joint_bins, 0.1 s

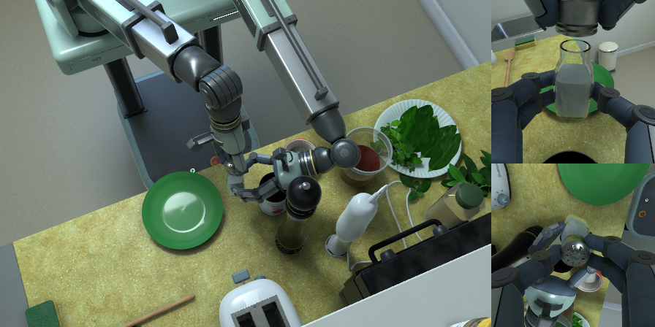R joints -19 106 106 -4 -96 -169, 575 -9 1132, 19 -1 -98, -97 -12 -19, 22, tips 0 -19 145, 12 20 146, -12 20 146. L joints 5 81 187 69 -105 -27, 591 -2 1056, -23 -92 -31, -93 30 -20, 30, tips 0 24 145, 12 -23 146, -12 -23 146. Torso joints 715. Camera 985 -146 2187, -35 14 -93, 38 92 0

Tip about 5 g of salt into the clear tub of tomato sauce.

125 132 130 128 123 129 14 128 128 128 128 128 128 128 128 128 130 128 127 128 126 128 32 128 128 128 128 128 128 128 128 128 128
